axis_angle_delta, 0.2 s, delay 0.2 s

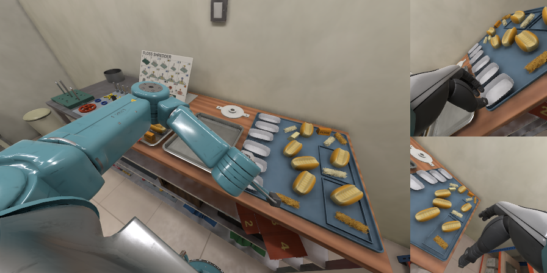R 482 -299 271, 0 0 -100, 100 0 0, 96, tips 15 -12 123, 21 106 124, 4 106 125. L 424 67 86, 7 1 -100, -99 -12 -7, 15, tips 15 -32 124, 21 -62 125, 4 -62 125. Base. Head 32 44. Camera 159 43 494, 61 38 -69, 52 -85 0

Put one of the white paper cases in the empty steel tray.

right position: 0.0 0.0 0.0
left position: 0.3 -2.4 -3.9; rotation: 0.34 0.78 -0.52 0.1; gripper: 1.1; thumb: 0.0 -0.2 0.0; index: 0.0 0.3 0.0; middle: 0.0 0.3 0.0
head: -0.2 0.1
